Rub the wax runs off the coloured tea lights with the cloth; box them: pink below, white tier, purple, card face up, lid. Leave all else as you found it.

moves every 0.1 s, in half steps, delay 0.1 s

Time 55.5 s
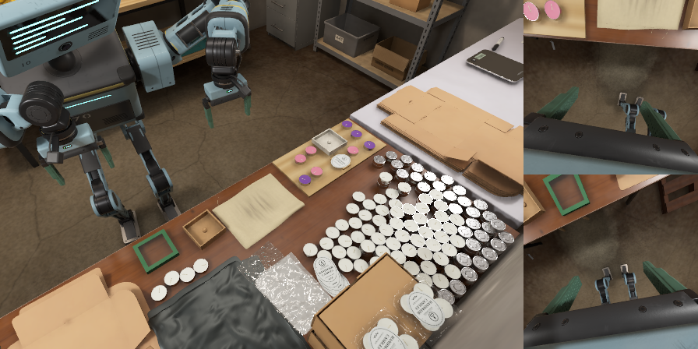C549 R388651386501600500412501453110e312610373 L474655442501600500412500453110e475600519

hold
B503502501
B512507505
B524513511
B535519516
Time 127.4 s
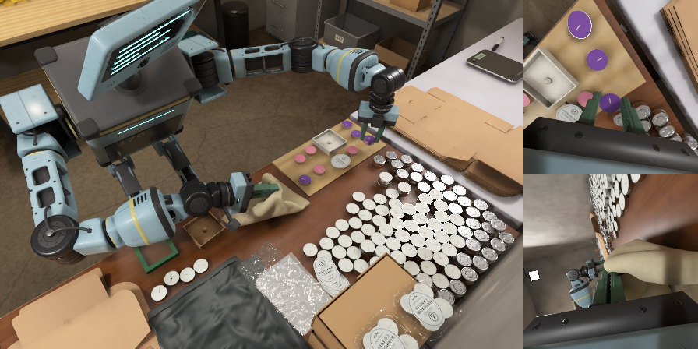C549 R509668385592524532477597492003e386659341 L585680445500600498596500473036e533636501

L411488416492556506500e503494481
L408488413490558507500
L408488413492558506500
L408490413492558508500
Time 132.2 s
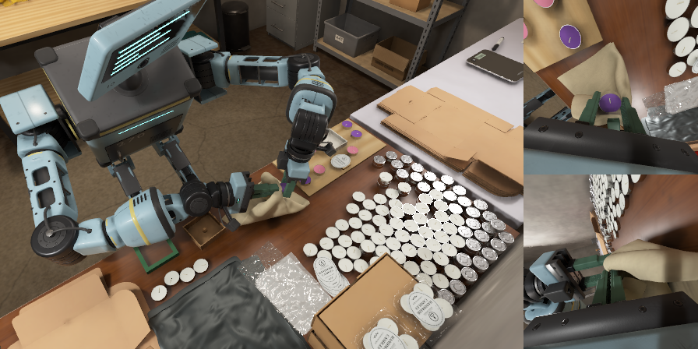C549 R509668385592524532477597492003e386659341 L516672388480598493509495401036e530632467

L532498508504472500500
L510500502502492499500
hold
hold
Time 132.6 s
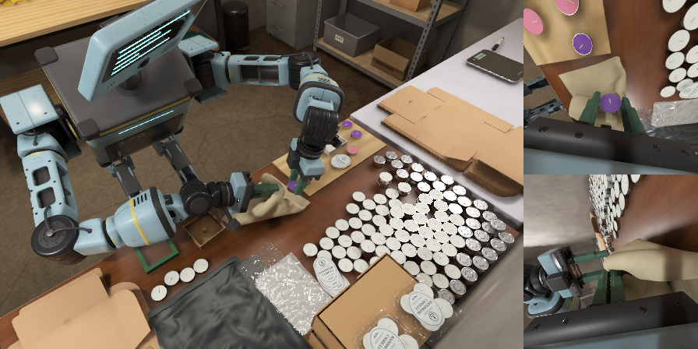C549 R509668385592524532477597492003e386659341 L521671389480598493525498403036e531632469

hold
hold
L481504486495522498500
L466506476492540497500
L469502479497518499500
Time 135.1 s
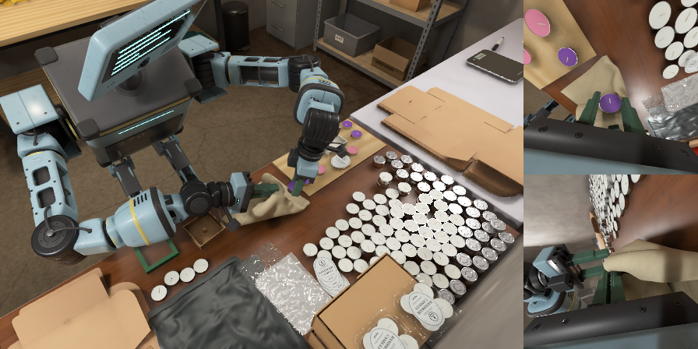C549 R509668385592524532477597492003e386659341 L521672388480598493492491401036e531633467

hold
L518500507
L538500518502498499500
L560504537501492497500e509500535
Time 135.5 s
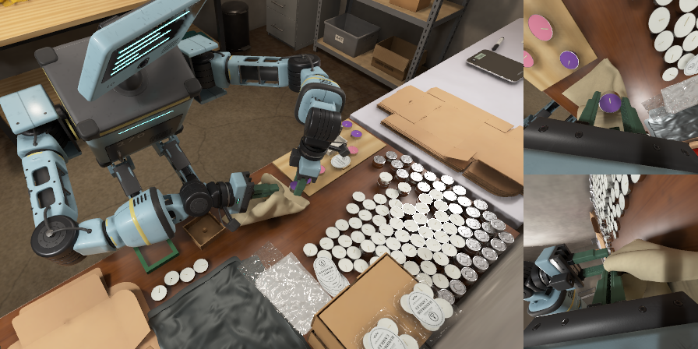C549 R509668385592524532477597492003e386659341 L524671389480598493492491401036e531633468

L573508558502488495500e511496552
L584510573504486494500
L586512578506484493500
L587512580506484493500
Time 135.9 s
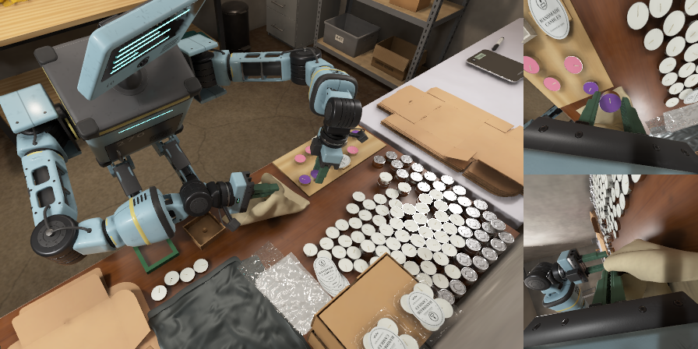C549 R509668385592524532477597492003e386658341 L540673402484599493501493400036e533633478

L587512580505484491500
L587512580505482491500e502504554
L587512580505482491500e500500546
L587510580505484491500e501502537
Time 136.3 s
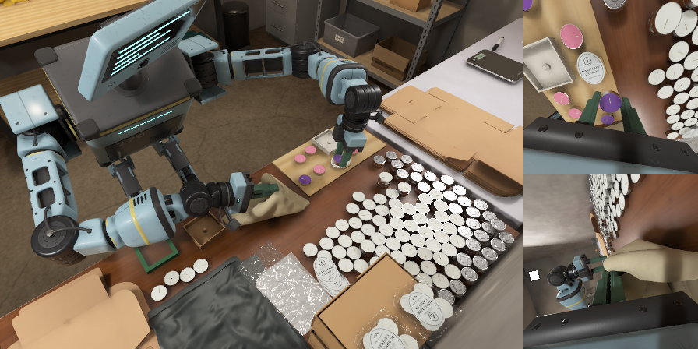C549 R509668385592524532477597492003e386659341 L560676420491599495514496401036e534635491

L587510580506484493500e496502532
L587512580506484493500e499504522
L584512577503484492500e497502523
L572522567503486492500
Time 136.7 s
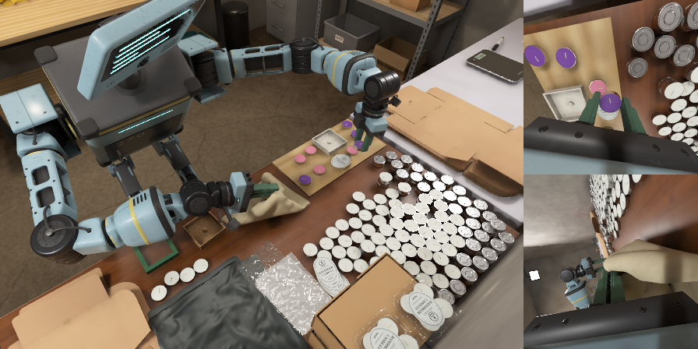C549 R509668385592524532477597492003e386658341 L579679438496600498526499404036e534635498

L558526553504488494500
L536538532
L516548513501498497500
L503540503
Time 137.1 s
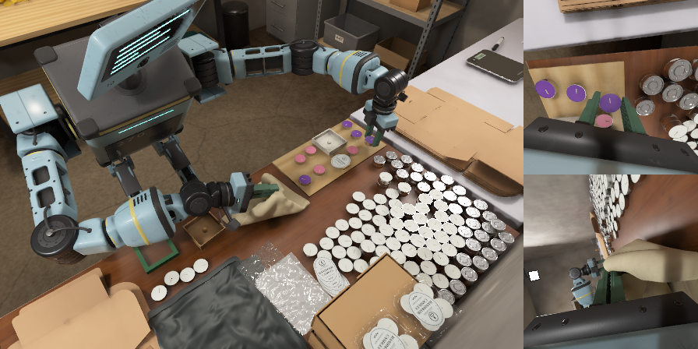C549 R509668385592524532477597492003e386659341 L590686448499600500533500406036e534637500

L497526499
L499512498
L500504500500500500510
hold
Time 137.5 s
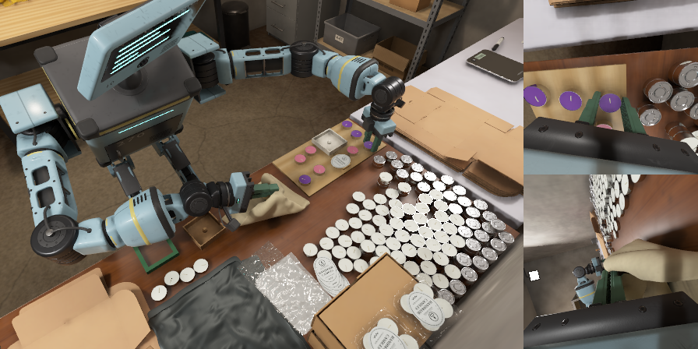C549 R509668385592524532477597492003e386659341 L590690448500600500533500406036e534640500

hold
hold
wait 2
L500484500
L499468503500502500500
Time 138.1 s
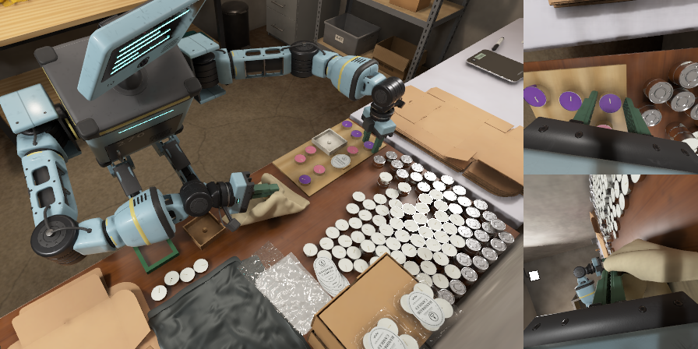C549 R509668385592524532477597492003e386659341 L590690448500600500533500406046e533640500

L489464516500510500500
L480470535500520500500
L474482551500530500500
L468496557500532500500
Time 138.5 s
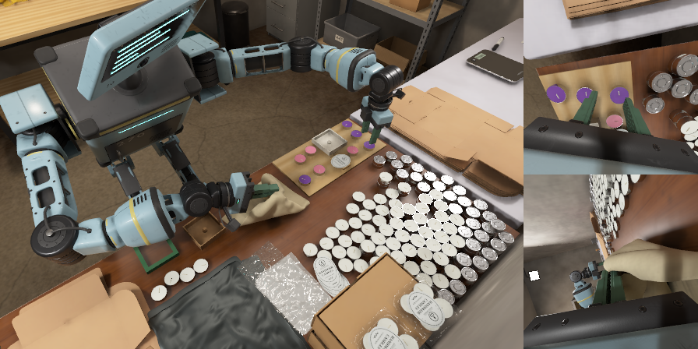C549 R509668385592524532477597492003e386659341 L587683453500600500523500403046e533638505

L474506546500522500500
L484510529501512502500
L492508512
L497502503
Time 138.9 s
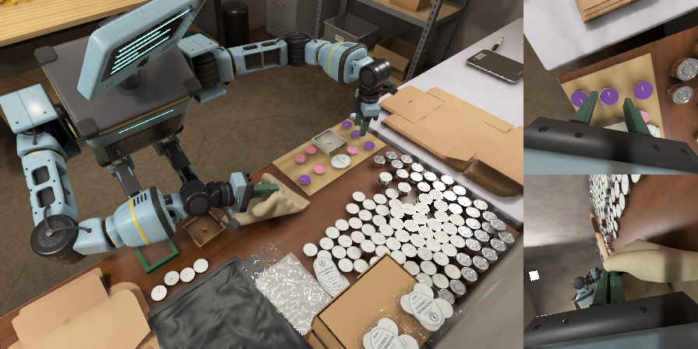C549 R509668385592524532477597492003e386659341 L582685462500600500508500400046e530639517

hold
hold
L500516500
L500530500
L500530500
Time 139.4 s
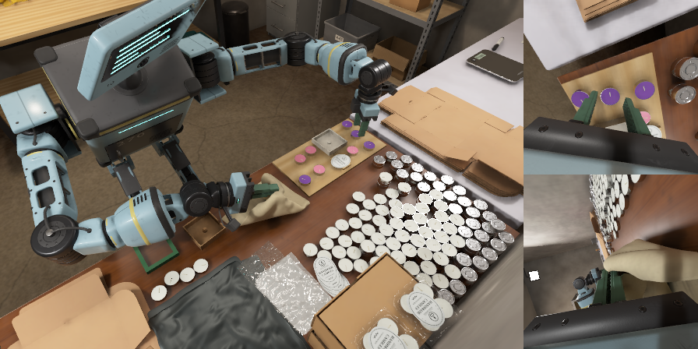C549 R509668385592524532477597492003e386659341 L582686462500600500508500400046e529640518

L500522500
hold
hold
L500500500500500500495
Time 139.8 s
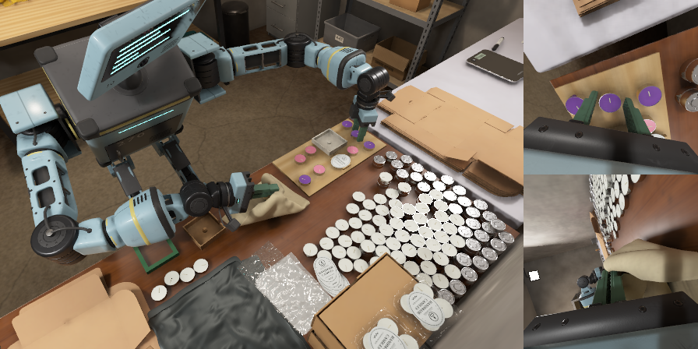C549 R509668385592524532477597492003e386659341 L582691462500600500508500400046e529641518

hold
hold
L500500500500500500495
hold
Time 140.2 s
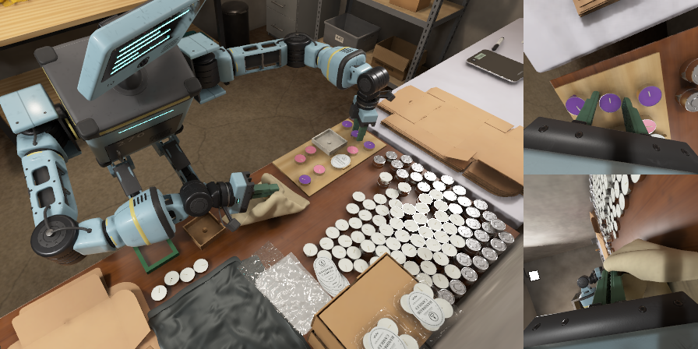C549 R509668385592524532477597492003e386659341 L582691462500600500508500400041e529641518

L500500500500500500495
hold
L500500500500500500495
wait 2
L500478500
L497456497e502484499
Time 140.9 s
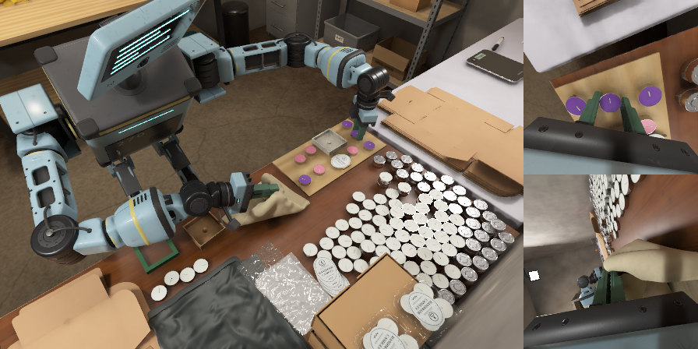C549 R509668385592524532477597492003e386659341 L582690462500600500508500400036e529641518

L484446479498502501500
L468446455499502503500
L447464429499502507500
L430480408497502508500
